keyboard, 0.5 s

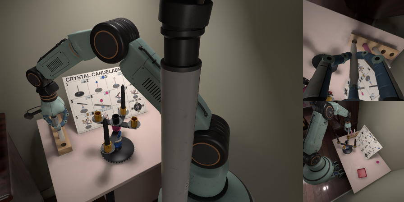R -362 608 609, 1 100 1, -37 -1 93, 11, tips 0 -13 145, 12 8 145, -11 7 145. Base. Camera 769, 4 59 80, 100 -7 0

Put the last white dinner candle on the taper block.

> a3 f19 w2 z11
